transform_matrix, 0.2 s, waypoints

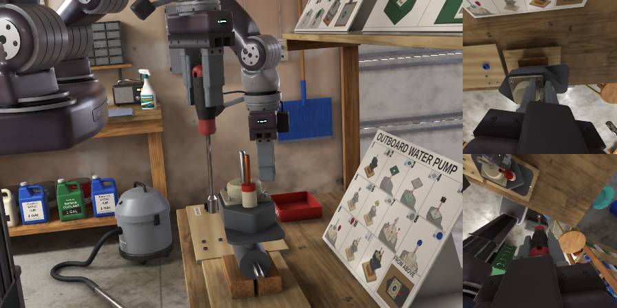R 330 -306 432, -1 0 -100, 58 -82 -1, 32. L 451 -134 257, 1 0 -100, -25 -97 0, 19. Base. Camera 267 -1110 533, 12 97 -23, 99 -14 -7
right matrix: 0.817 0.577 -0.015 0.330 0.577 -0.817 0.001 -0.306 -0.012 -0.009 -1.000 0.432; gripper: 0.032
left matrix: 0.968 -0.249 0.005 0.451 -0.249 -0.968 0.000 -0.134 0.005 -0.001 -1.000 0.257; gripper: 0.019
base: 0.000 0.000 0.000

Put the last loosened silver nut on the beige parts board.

right matrix: 0.817 0.577 -0.015 0.330 0.577 -0.817 0.000 -0.306 -0.012 -0.009 -1.000 0.432; gripper: 0.023
left matrix: 0.968 -0.249 0.005 0.453 -0.249 -0.968 0.000 -0.134 0.005 -0.001 -1.000 0.227
